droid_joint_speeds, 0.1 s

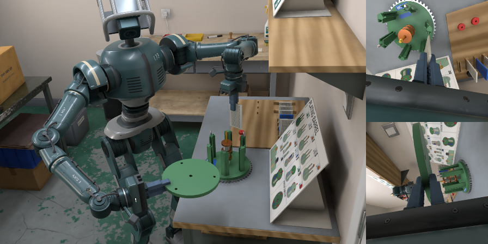R joints 67 55 -87 65 3 65 -21, 565 -239 185, 27 96 -2, -1 -2 -100, 12. L joints 95 45 -80 105 -83 102 71, 442 187 251, 0 0 -100, -18 98 0, 3. Torso joints 444. Base. Camera 1310 -680 905, -71 50 -50, 62 78 -8

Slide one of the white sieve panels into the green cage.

[0.00, 0.00, 0.00, 0.01, 0.00, -0.01, 0.00, 1.00, -0.02, 0.01, -0.01, 0.01, -0.02, -0.02, -0.01, 1.00, 0.000, 0.000, 0.000, 0.00]
